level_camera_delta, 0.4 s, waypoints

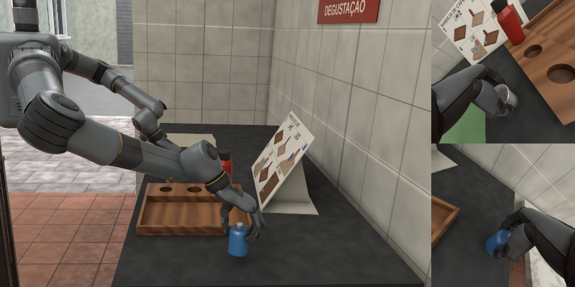R 80 489 867, -1 100 0, 99 1 -13, 43, tips 17 16 124, 26 74 125, 6 78 125, -15 69 121. L -147 526 1368, 0 100 0, -99 0 -11, 42, tips 17 -17 124, 26 -75 125, 6 -77 125, -15 -75 121. Base. Camera 577, 1 29 96, 100 -4 0

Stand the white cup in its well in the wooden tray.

R500499500500500500485t501515497i499493498m500492498r500500500 L500500500500500500484t501490498i500505499m500502499r500506500 B500500500
